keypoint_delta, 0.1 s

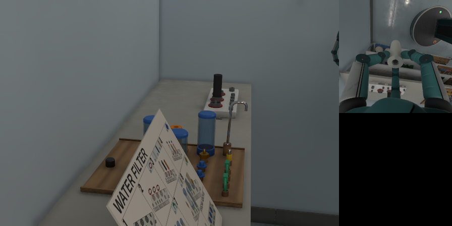R 725 347 1746, 0 100 0, -47 0 -88, 30, tips 0 -23 152, 20 11 152, -20 12 152. Base. Camera 554, 0 31 95, 100 -1 0

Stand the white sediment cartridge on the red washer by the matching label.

R499500501493501487507501513t500515494i483488491m518488490 B508500523
